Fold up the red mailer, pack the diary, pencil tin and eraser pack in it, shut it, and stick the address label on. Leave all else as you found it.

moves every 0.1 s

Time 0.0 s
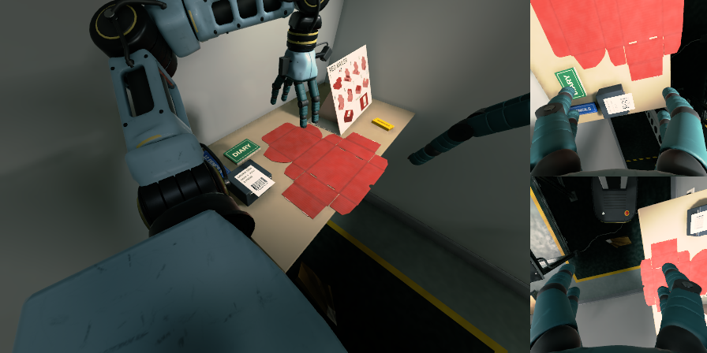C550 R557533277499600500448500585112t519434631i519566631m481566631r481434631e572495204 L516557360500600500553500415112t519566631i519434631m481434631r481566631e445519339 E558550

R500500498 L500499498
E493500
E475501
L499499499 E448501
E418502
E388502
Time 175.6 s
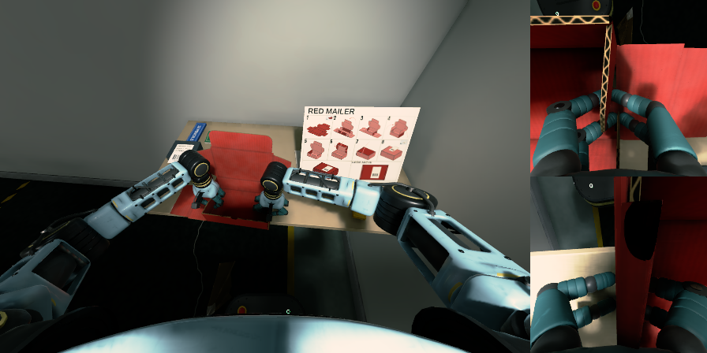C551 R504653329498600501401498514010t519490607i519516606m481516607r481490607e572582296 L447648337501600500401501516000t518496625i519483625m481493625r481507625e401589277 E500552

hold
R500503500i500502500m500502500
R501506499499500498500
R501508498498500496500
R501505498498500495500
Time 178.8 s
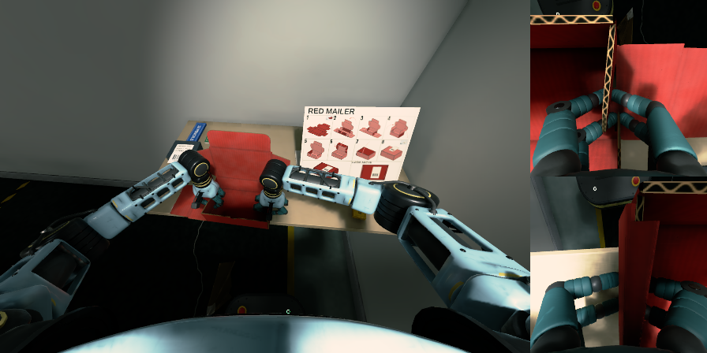C551 R505650328498600500401498514003t519496606i519515607m481514607r481495606e572581296 L447648337501600500401501516000t518496625i519483625m481493625r481507625e401589277 E500552

R499494502502500513500
R499494502502500514500
R500494502502500514500
R500494502502500514500t500507495i500485488m500485487r500513489
R500495501501500511500
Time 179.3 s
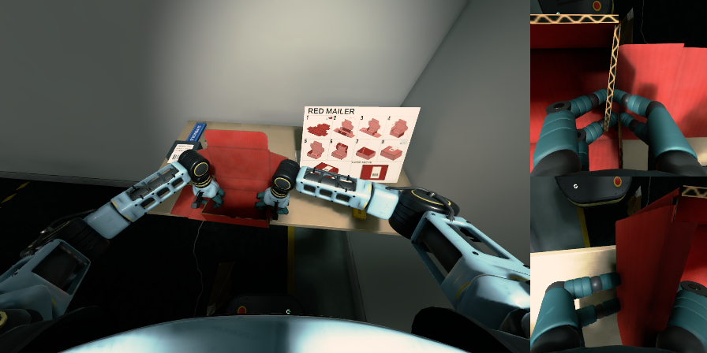C551 R504648329481598503403481514004t519496606i519516608m481515608r481495606e580583293 L447648337501600500401501516000t518496625i519483625m481493625r481508625e401589277 E500552

Lm500503500
Li500503500
Ri500484486m500484485
R500498501
hold
Li500503501m500502500
hold
R500499501500500502500t500507495i500484484m500484484r500513489
R501500501500500498500
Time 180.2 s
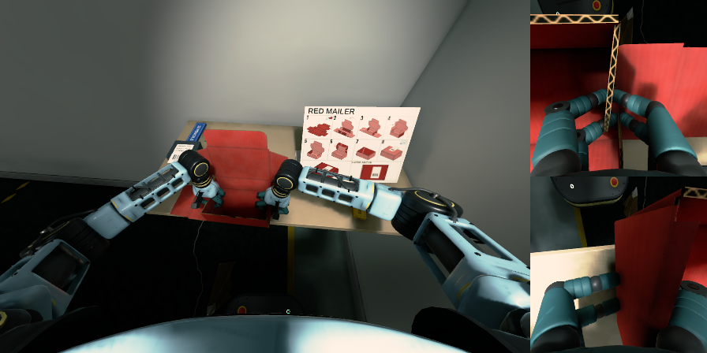C551 R504647329479598503403479514004t519495606i519515609m481515609r481495607e581583292 L447648337501600500401501516000t518496625i519482624m481492625r481507625e401589276 E500552

R501502500499500493500
R501503500499500490500
R501504500498500488500
R502505500498500488500
R501505500498500489500
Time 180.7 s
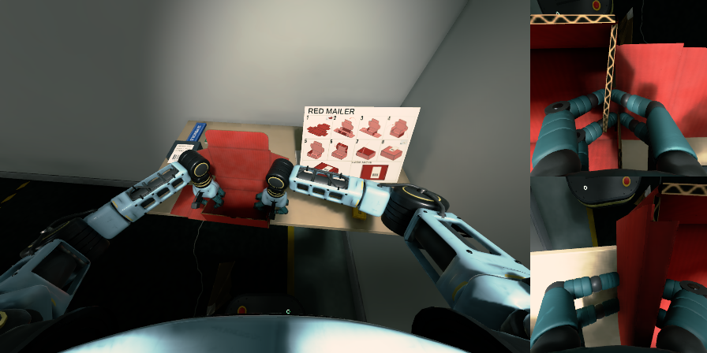C551 R504649329493600501401493514003t519495606i519514607m481515607r481495606e575582295 L447648337501600500401501516000t518495624i519482624m481492625r481507625e401589276 E500552

R501505500498500489500t500507497i500486487r500512491
R501505500498500490500
R501505500499500490500
R501504500499500491500
Rt500508494m500486487r500513489
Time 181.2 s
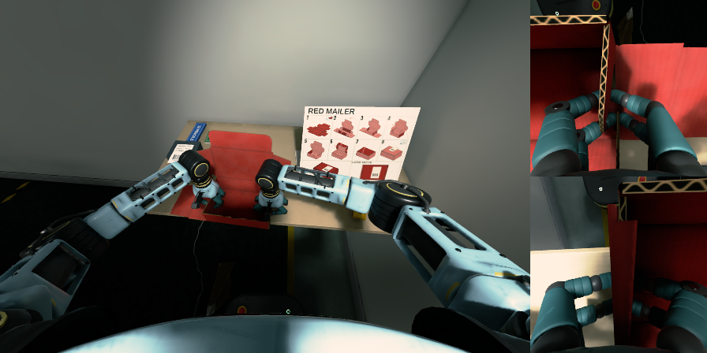C551 R505651329507600499401507514003t519495608i519514606m481514606r481495607e568581297 L447648337501600500401501516000t518495624i519482625m481492625r481507625e401589276 E500552

R500502500500500496500
R500501500
hold
hold
R500500501500500503500t500505496i500491493m500490493r500509493
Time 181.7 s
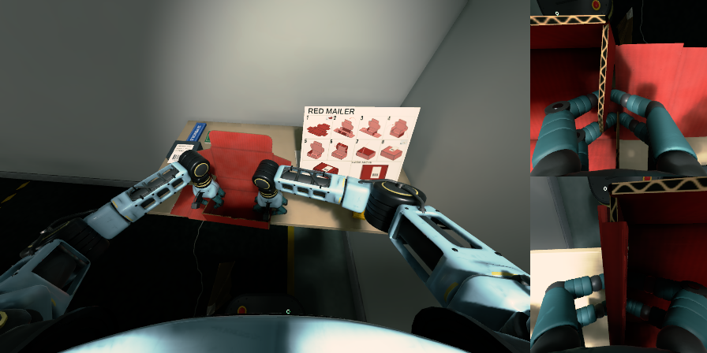C551 R505651329510599498402511514003t519495607i519514606m481514606r481495607e566581297 L447648337501600500401501516000t518495624i519482625m481492625r481507625e401589276 E500552

R500499501501500505500t500501499i500498498m500498498r500502498
R499501501501500506500t500499500i500501500m500502500r500498500
R499504500501500505500t500497500i500503500m500503500r500496500
R499507500500500504500t500497500i500503500m500503500
R500508500500500504500
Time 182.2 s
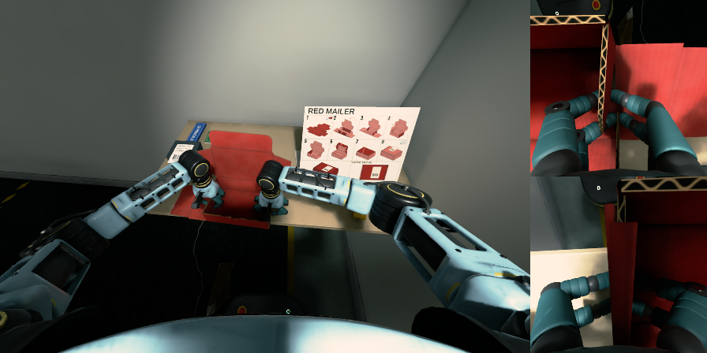C551 R505652329504600499401504514010t519491608i519518606m481518607r481491608e569582296 L447648337501600500401501516000t518495624i519482625m481492625r481507625e401589276 E500552

R500509500500500503500
R500508501501500503500t500499500
hold
R501507500
hold
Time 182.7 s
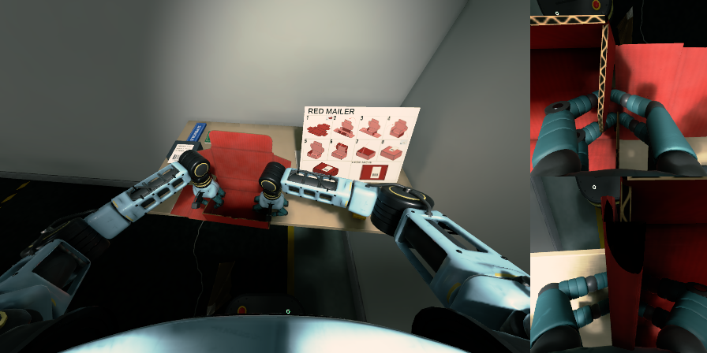C551 R504653329500600500401500514012t519490608i519518607m481518607r481490608e570583296 L447648338501600500401501516000t518495624i519482625m481492625r481507625e401589277 E500552

hold
R501507500500500500500t500497501i500498502m500497502r500499501
R501508501
R501509501i500497502m500502502
R502510500t500502499i500499500m500499500r500502499
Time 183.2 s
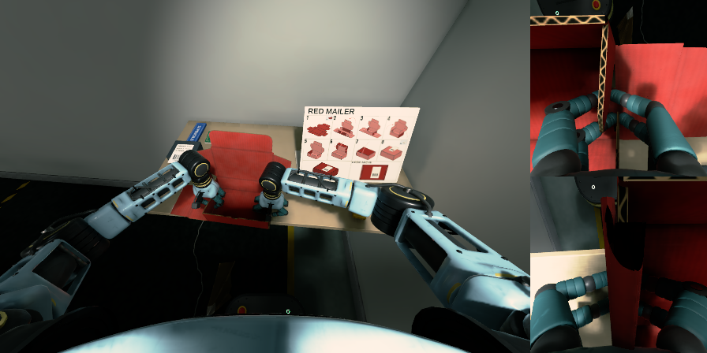C551 R504653329500600500401500514013t519487609i519516608m481517608r481489608e571583296 L447648338501600500401501516000t518495624i519482625m481492625r481507625e401589277 E500552

Rt500505498i500497498m500497498r500505497
Rt500506497i500494497m500494497r500508495
R502510500i500495497r500507496
Rt500501499i500498499m500497499r500504498
Ri500500499m500500499r500502499
Rt500499500i500501500m500501500r500501499
Rt500499501i500502501m500501501r500500499
Rt500499501m500502501r500499500
Rt500502498i500497498m500497498r500504497
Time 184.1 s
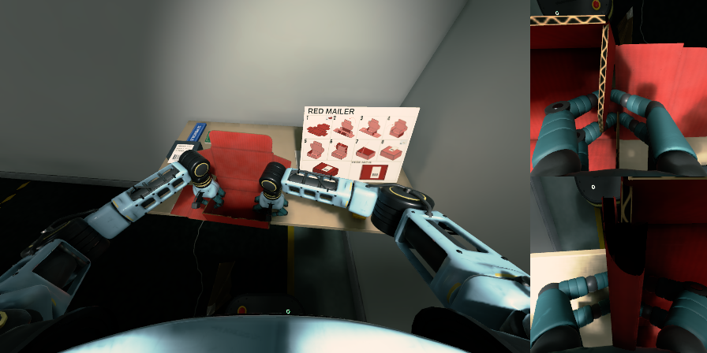C551 R504653329500600500401500514010t519490608i519516607m481516607r481491608e571583296 L447648338501600500401501516000t518495624i519482625m481492625r481507625e401589277 E500552

R502511500t500506495i500490494m500490494r500511492
R502512500t500510491i500484488m500484488r500516486
hold
R501512500t500508494i500488491m500488490
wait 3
R500501502500500500500
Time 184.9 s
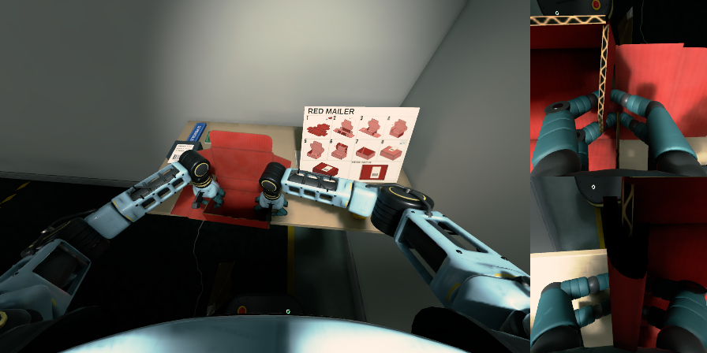C551 R504653329500600500401500514003t519493606i519512605m481512606r481493607e571583296 L447648338501600500401501516000t518495624i519482625m481492625r481507625e401589277 E500552

hold
hold
hold
R500501501
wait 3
R500500500
hold
hold
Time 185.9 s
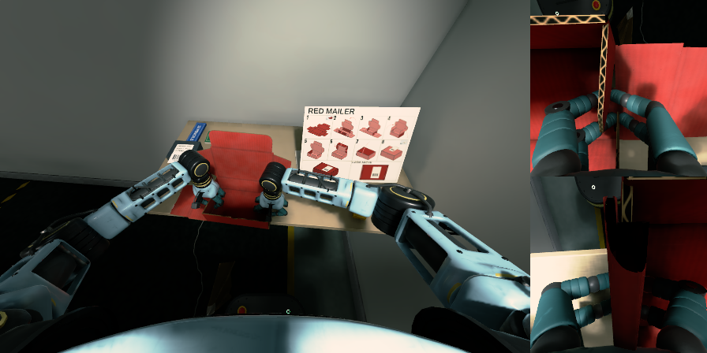C551 R504653329500600500401500514003t519493606i519512606m481512606r481493607e571583295 L447648337501600500401501516000t518495624i519482625m481492625r481507625e401589276 E500552

hold
R500501501t500506494i500490492m500490492r500512489
R500506500t500502498i500496497m500496497r500505496
R501512500t500499500i500501500m500501500r500499500
R501514500
hold
R502513500499500499500
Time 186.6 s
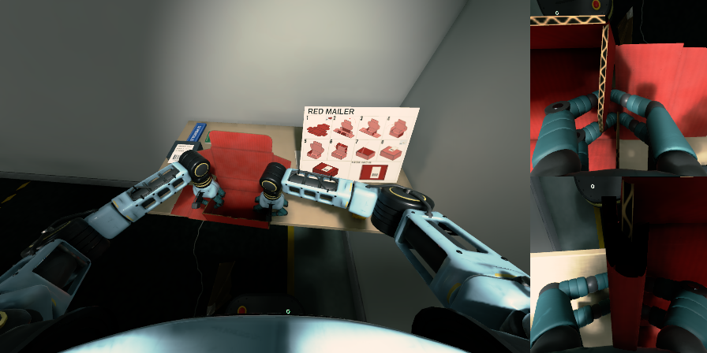C551 R504653330499600501401499514006t519491607i519514606m481514606r481491608e571584296 L447649338501600500401501516000t518495624i519482625m481492625r481507625e401589277 E500552

R502513500
hold
hold
Rm500499499
R500501502500500500500r500502499
Ri500499499
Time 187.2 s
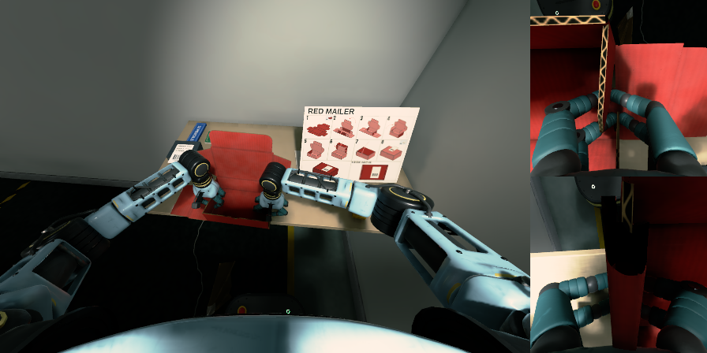C551 R504653330500600500401500514007t519491607i519514606m481514606r481491607e571583296 L447648338501600500401501516000t518495624i519482625m481492625r481507625e401589277 E500552

Rt500501499
Rt500502499
R500501501i500498499m500498499
hold
Rr500503499
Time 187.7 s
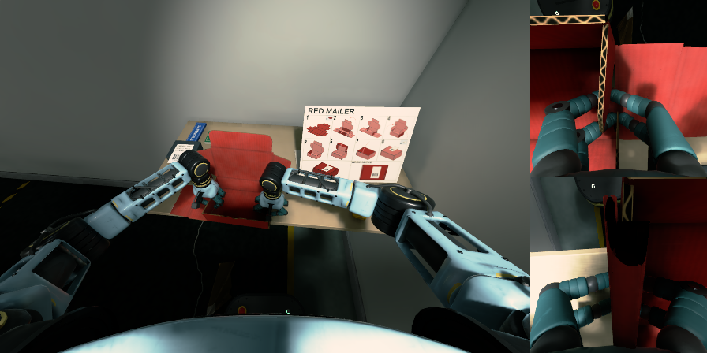C551 R504653329499600501401499514006t519491607i519514606m481514606r481491608e571583295 L447648338501600500401501516000t518495624i519482625m481492625r481507625e401589277 E500552

hold
Rr500503498
R500500501
hold
hold
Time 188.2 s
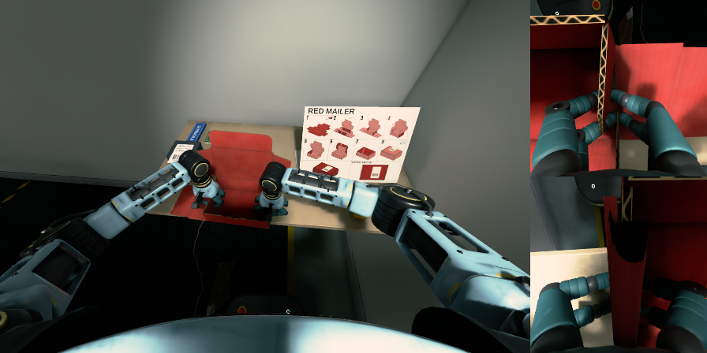C551 R504653329500600500401499514006t519491607i519514606m481514606r481491608e571583295 L447648337501600500401501516000t518495624i519482625m481492625r481507625e401589277 E500552

Rt500502498m500498498r500503497
R500503500t500500498i500500498m500500498r500501497
R501510499
R501514499499500499500m500500499
R501514499t500500499i500500499m500500499r500501498
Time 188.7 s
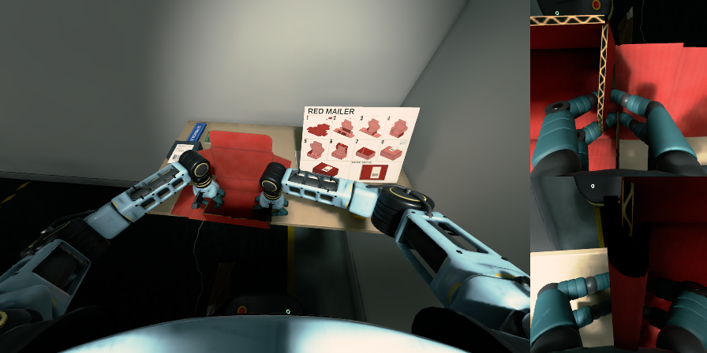C551 R504653330499600500401499514007t519491606i519514605m481514605r481491606e571584295 L447648338501600500401501516000t518495624i519482625m481492625r481507625e401589277 E500552

hold
Rm500501500
Ri500500501r500501499
Rt500500501i500501501m500501501
Rr500500499
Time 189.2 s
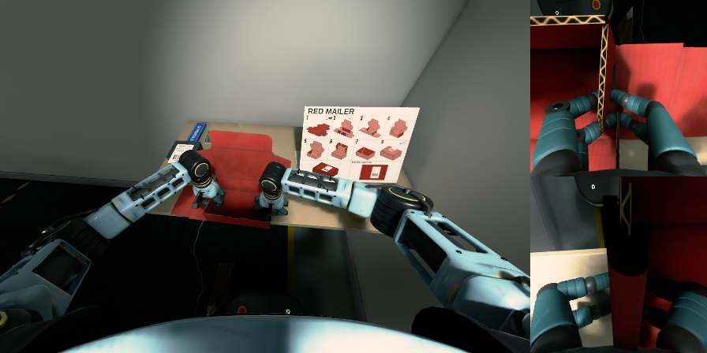C551 R504653330499600500401499514008t519490606i519515606m481515605r481491606e570584296 L447648338501600500401501516000t518495624i519482625m481492625r481507625e401589277 E500552

Rm500500501r500500499
Rr500501500
Rr500501500
hold
Rr500500501
R500501502500500500500
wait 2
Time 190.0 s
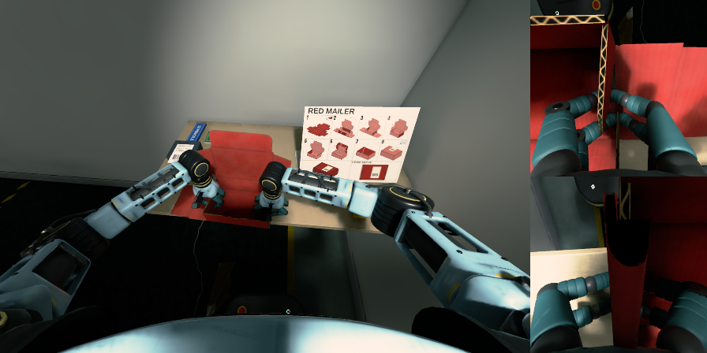C551 R504653330499600500401499514009t519490607i519515606m481515606r481490607e571583295 L447648338501600500401501516000t518495624i519482625m481492625r481507625e401589277 E500552

hold
Ri500498500m500497500
R500501501500500500500i500496500m500496500
hold
Rm500497499r500501499
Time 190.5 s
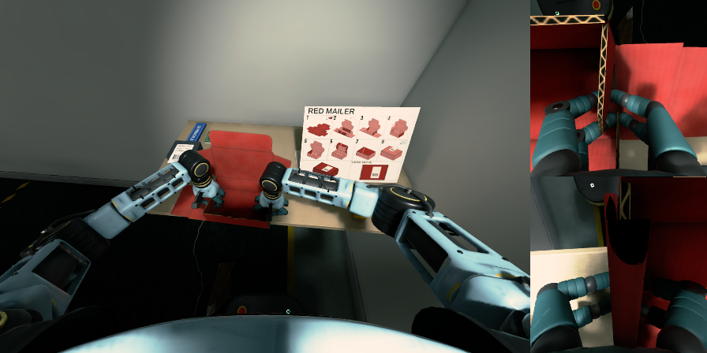C551 R504653330499600501401499514007t519490607i519513606m481513607r481490608e571583295 L447648337501600500401501516000t518495624i519482625m481492625r481507625e401589277 E500552

hold
R500500501500500500500
Rm500497499
Rt500500499i500498499m500497498
hold
R500501500i500497499m500497498r500502498
Rt500499500i500500499m500499498r500500499
Rt500498500r500500498
Rm500500498
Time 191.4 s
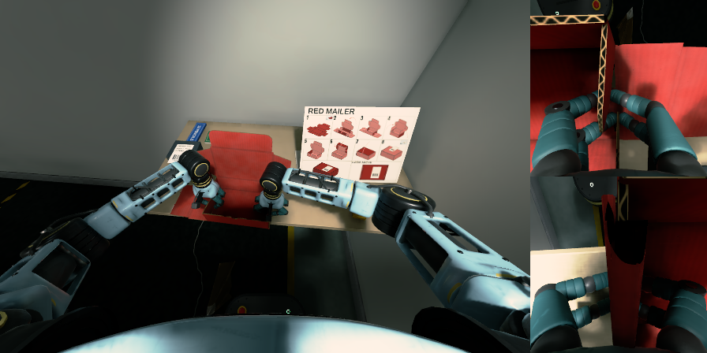C551 R504653330498600501401498514008t519488607i519512606m481512606r481489608e571583295 L447648337501600500401501516000t518495624i519481625m481492625r481507625e401589277 E500552

Ri500500499r500500499
Rt500501500
Rt500501500
R501502500499500499500
R502504499498500498500r500499500
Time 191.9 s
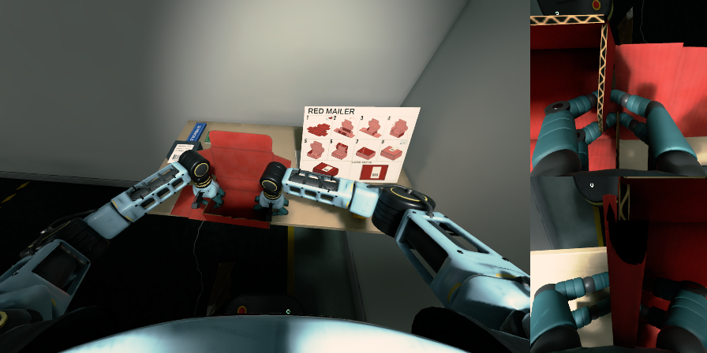C551 R504653329499600501401499514009t519488607i519513606m481513605r481489607e571584295 L447648337501600500401501516000t518495624i519481625m481492625r481507625e401589277 E500552

R502502498498500497500
R502497498
R502492499499500497500
R502488499
R501485500500500498500m500499499
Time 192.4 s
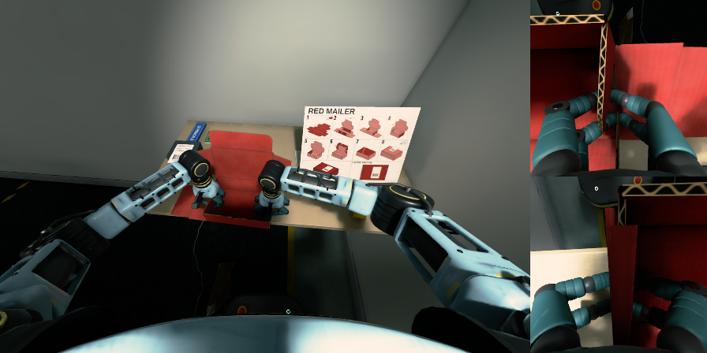C551 R505651329502600499401502514009t519488607i519514606m481514606r481488607e570583295 L447648337501600500401501516000t518495624i519481625m481492625r481507625e401589276 E500552

R502484500500500498500r500500501
R501487501
Rm500498499
R501496500
hold
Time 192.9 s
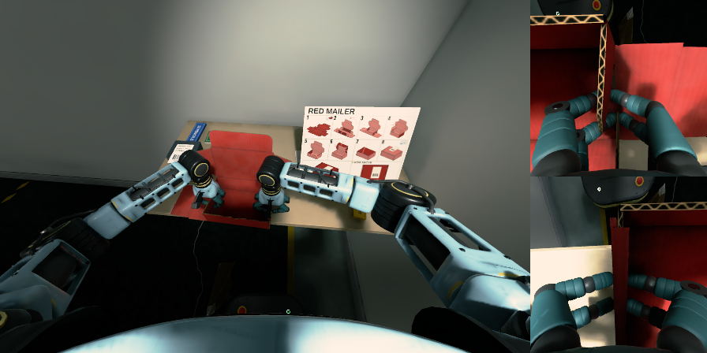C551 R505647329504600499401504514010t519488607i519514606m481514606r481488608e571581296 L447648337501600500401501516000t518495624i519481625m481492625r481507625e401589276 E500552

Ri500498498
hold
Rt500503502i500502502m500502502r500504501
Rm500502503
Rt500503502i500502502m500502502r500504501
Rt500504501r500504501
Rt500504500i500501501r500505500
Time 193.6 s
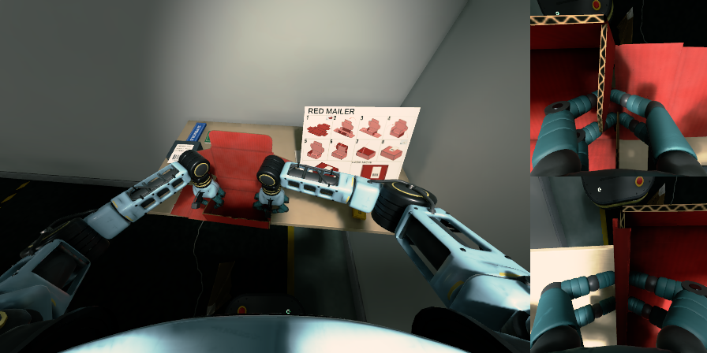C551 R505646329504600499401504514009t519491609i519516608m481516609r481492609e571581296 L447648337501600500401501516000t518495624i519481625m481492625r481507625e401589276 E500552

Rt500502498i500496498m500496498r500503497
Rt500505494i500488492m500488492r500509491
Rt500509491i500482486m500482486r500515485
R500500501t500509491i500483486m500483486r500515485
Rt500509492i500485488m500484488r500515486
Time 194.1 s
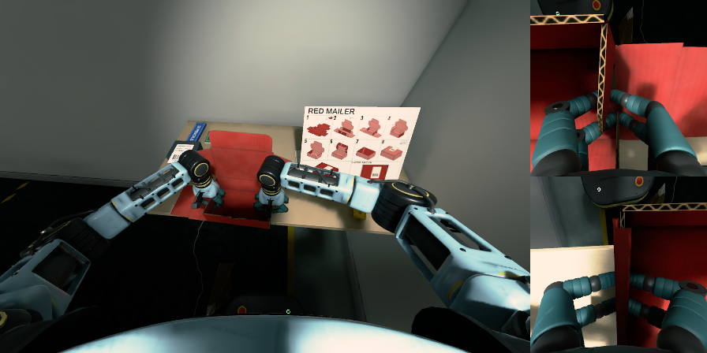C551 R505647329504600499401504514003t519494607i519513607m481513607r481494607e571581296 L447648337501600500401501516000t518495624i519481625m481492625r481507625e401589276 E500552

R500500501500500501500
R500500501501500504500
R500500501501500508500
R499500500501500511500
R499500500501500512500
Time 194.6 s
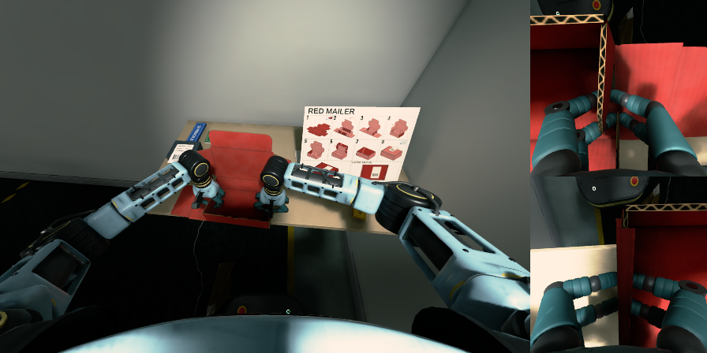C551 R505647329497600500401497514003t519494607i519513607m481513607r481494607e574582295 L447648337501600500401501516000t518495624i519481625m481492625r481507625e401589276 E500552

R499500500501500513500
R499500501502500513500
R499501500502500513500
R499500501502500512500
Rt500508494i500484486m500483485r500514487
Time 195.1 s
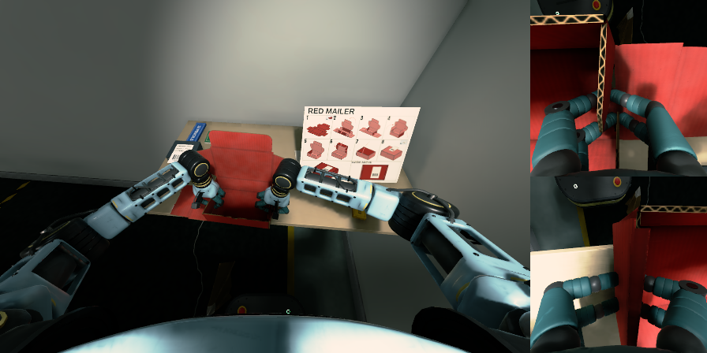C551 R504647329482598503403482514003t519494606i519514608m481514608r481495607e581584291 L447648337501600500401501516000t518495624i519481625m481492625r481507625e401589276 E500552

hold
hold
hold
hold
R499502500499500497500
R500503500499500492500
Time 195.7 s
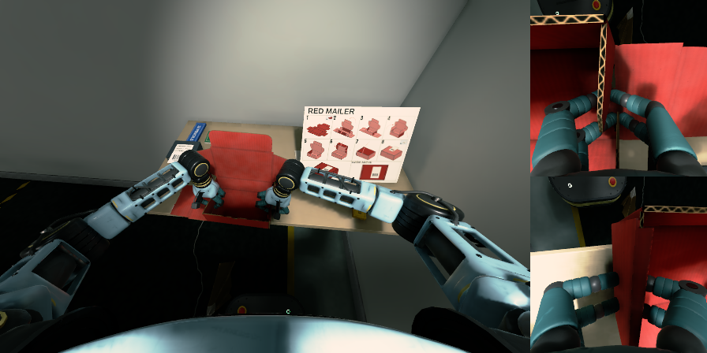C551 R504647329478597503403478513003t519494606i519514608m481514608r481495607e582584291 L447648337501600500401501516000t518495624i519481625m481492625r481507625e401589276 E500552

R500505500498500488500
R500506500498501485500t500507495i500483484r500514488
R500508500498501486500
R501509500498500487500
R501511500498500488500t500508496i500485487r500514489
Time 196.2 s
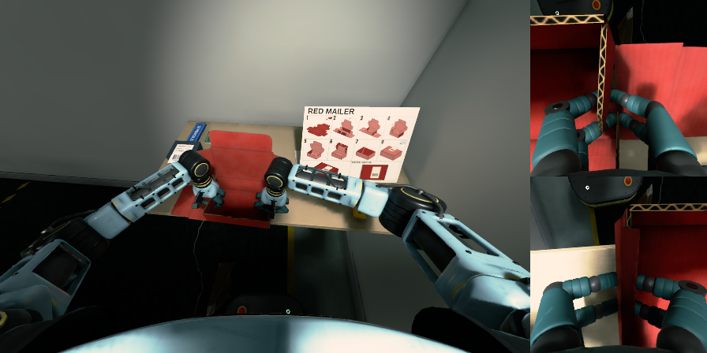C551 R504647329494600501401494514002t519494606i519513606m481513607r481495606e574583295 L447648338501600500401501516000t518495624i519481625m481492625r481507625e401589277 E500552

R501512500498500488500
R501513500498500488500t500509493i500486489m500485488r500515487
R501515500498500489500
R501514500498500492500
R501514500
